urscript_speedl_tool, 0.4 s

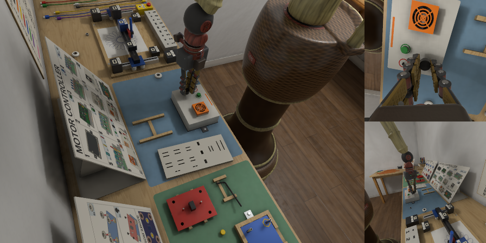R 84 669 629, 0 100 0, -79 0 -61, 19. Base. Camera 755, 8 81 58, 99 -10 0

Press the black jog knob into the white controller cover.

speedl(in_tool([-0.003, 0.000, 0.017, 0.00, 0.00, 0.00]), a=5)
rq_move(236)
set_base([0.000, 0.000, 0.000])
